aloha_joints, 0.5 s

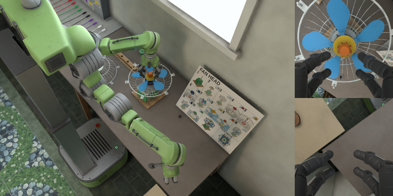R joints 85 -2 81 24 133 130 -8, 122 -670 207, 0 1 -100, 56 83 1, 36, tips 19 -26 147, 18 26 146, -18 26 147, -18 -26 147. L joints -50 20 49 43 60 -147 -118, 415 -209 234, -1 0 -100, 68 -74 0, 49, tips 18 33 148, 18 -32 148, -18 -32 148, -18 32 148. Torso joints 822. Base. Camera -165 -854 1350, 35 40 -84, 75 -66 0
[-0.877, 0.352, 0.857, 0.749, 1.041, -2.564, -2.055, 0.39, 0.018, 0.033, 0.148, 0.018, -0.032, 0.148, -0.018, -0.032, 0.148, -0.018, 0.032, 0.148, 1.486, -0.028, 1.417, 0.416, 2.321, 2.275, -0.142, 0.28, 0.019, -0.026, 0.147, 0.018, 0.026, 0.146, -0.018, 0.026, 0.147, -0.018, -0.026, 0.147, 0.822, 0.000, 0.000, 0.000]

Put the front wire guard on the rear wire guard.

[-0.877, 0.353, 0.857, 0.749, 1.041, -2.564, -2.055, 1.00, 0.018, 0.075, 0.147, 0.018, -0.074, 0.146, -0.018, -0.074, 0.146, -0.018, 0.074, 0.146, 1.486, -0.028, 1.417, 0.416, 2.321, 2.275, -0.142, 0.28, 0.019, -0.026, 0.147, 0.018, 0.026, 0.146, -0.018, 0.026, 0.147, -0.018, -0.025, 0.147, 0.822, 0.000, 0.000, 0.000]
